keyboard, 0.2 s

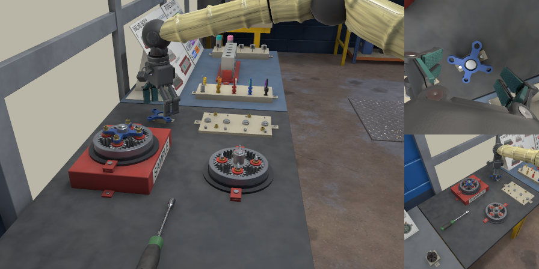R -131 464 1045, -1 100 0, -60 -1 80, 112. Base. Camera 509, 0 47 88, 100 0 0

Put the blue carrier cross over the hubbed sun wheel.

> d1 f6 q1
